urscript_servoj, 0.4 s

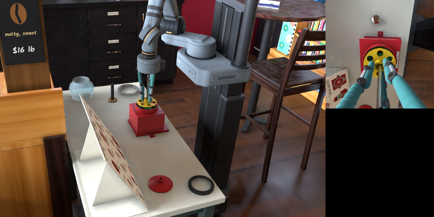R joints 49 -96 27 128 -8 29 -94, 360 96 158, 0 0 -100, -71 -70 0, 27. Torso joints 791. Camera 845 1410 920, -34 -79 -50, -93 36 6
servoj([0.8485, -1.6793, 0.4646, 2.2406, -0.1321, 0.5047, -1.6418])
rq_move(202)
set_torso([0.791])

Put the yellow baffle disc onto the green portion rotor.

servoj([0.8595, -1.6893, 0.5336, 2.2460, -0.1085, 0.4179, -1.6197])
rq_move(219)
